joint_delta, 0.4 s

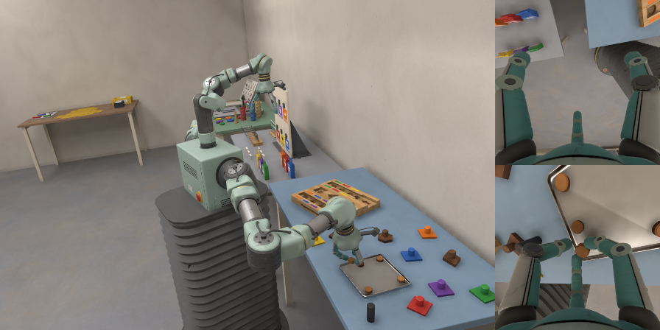R joints 110 116 -109 123 -119 87 -39, 277 -518 871, 33 13 -94, -87 -33 -35, 23, tips 0 -18 145, 18 9 146, -18 9 146. L joints 140 36 -122 68 -103 133 -113, 502 315 1216, 0 0 -100, 0 -100 0, 142, tips 0 82 147, 71 -41 147, -71 -41 147. Torso joints 309. Base. Camera -462 -1268 1648, 42 83 -37, 86 -49 -11

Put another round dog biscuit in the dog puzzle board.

R522384525588465542733485i496499499m504499499 L500499500499500500499500 B500500500
